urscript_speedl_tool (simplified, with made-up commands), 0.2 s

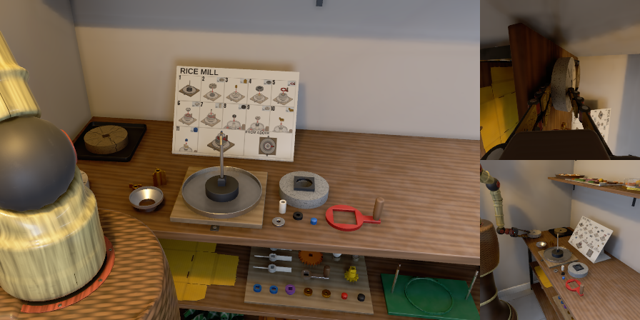R -521 797 1021, 3 34 94, 1 -94 34, 37. Base. Camera 840, 1 54 84, 100 -1 0

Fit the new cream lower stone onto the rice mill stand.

speedl(in_tool([-0.001, 0.007, -0.026, 0.00, 0.00, 0.00]), a=5)
rq_move(200)
set_base([0.000, 0.000, 0.00])
